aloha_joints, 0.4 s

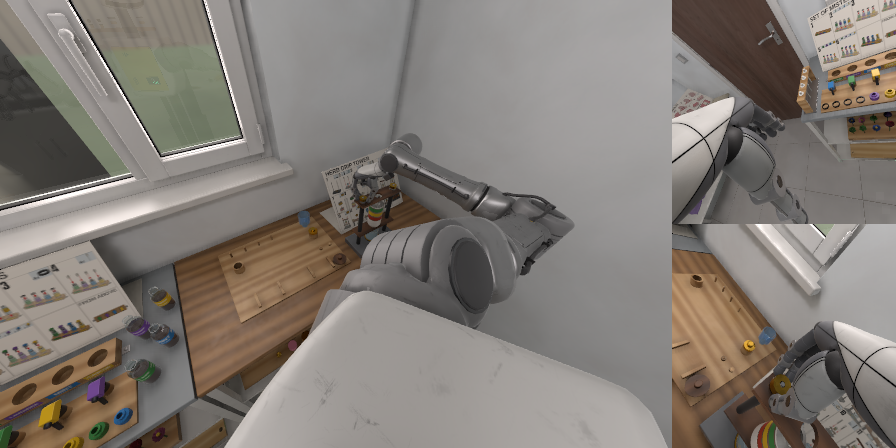R joints -49 55 50 117 75 -62 -3, 257 -710 279, 0 0 -100, 98 -18 0, 24, tips 15 30 134, 26 70 136, 7 69 136, -11 43 65. L joints -3 56 28 134 61 -96 22, 451 510 373, 0 0 -100, -100 0 0, 104, tips 9 10 133, 25 -112 135, 6 -113 135, -11 -113 131. Torso joints 811. Base. Head -66 44. Camera 84 -76 774, 29 -66 -70, -91 -40 0
[-0.051, 0.974, 0.492, 2.340, 1.058, -1.677, 0.384, 1.00, 0.009, 0.010, 0.133, 0.025, -0.112, 0.135, 0.006, -0.113, 0.135, -0.011, -0.113, 0.131, -0.852, 0.953, 0.869, 2.048, 1.316, -1.082, -0.060, 0.23, 0.015, 0.030, 0.134, 0.026, 0.070, 0.136, 0.007, 0.069, 0.136, -0.011, 0.043, 0.065, 0.811, 0.000, 0.000, 0.000, -1.155, 0.769]

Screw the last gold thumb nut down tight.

[-0.051, 0.974, 0.492, 2.340, 1.058, -1.677, 0.384, 1.00, 0.009, 0.010, 0.133, 0.025, -0.112, 0.135, 0.006, -0.113, 0.135, -0.011, -0.113, 0.131, -0.756, 1.108, 0.883, 1.738, 1.847, -1.371, -0.968, 0.29, 0.014, 0.027, 0.134, 0.026, 0.073, 0.136, 0.007, 0.073, 0.135, -0.011, 0.044, 0.065, 0.811, 0.000, 0.000, 0.000, -1.154, 0.769]
